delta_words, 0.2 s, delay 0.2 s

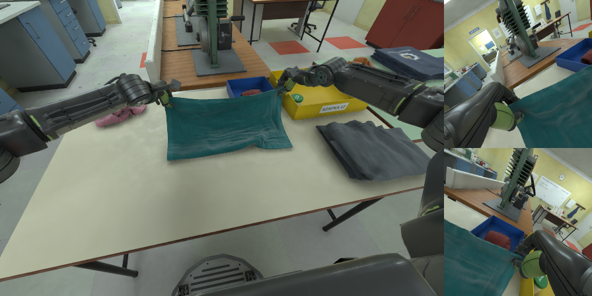R 236 393 626, -23 94 24, -16 -28 95, 0, tips 16 42 123, 22 56 126, 4 54 123, -13 50 122, -28 52 109. L -196 396 548, 13 95 29, 13 27 -95, 0, tips 16 -42 122, 21 -58 125, 4 -57 125, -12 -53 122, -28 -54 109. Base. Head -10 50. Camera 525, 0 77 64, 100 0 0

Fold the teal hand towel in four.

R left 5 down 15 away 28 tipaway 0t501512495i499489496m500499499r500500500 L left 5 down 15 away 28 tipaway 0t501487495i499510496m500503499r500500500 B500500500 E501500
